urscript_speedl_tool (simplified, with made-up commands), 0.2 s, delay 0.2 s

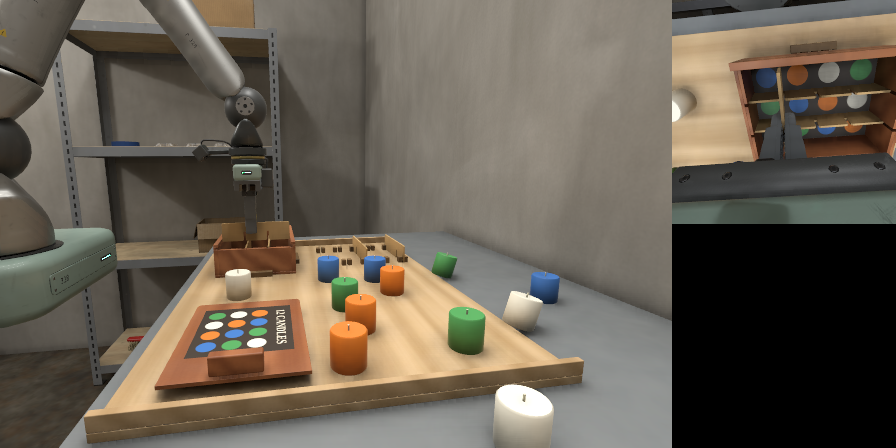R -167 119 691, 0 100 0, -17 0 99, 2. Base. Camera 1013, 0 16 99, 100 1 0

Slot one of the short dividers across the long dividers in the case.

speedl(in_tool([0.000, 0.000, 0.067, 0.00, 0.00, 0.00]), a=5)
rq_move(254)
set_base([0.000, 0.000, 0.00])
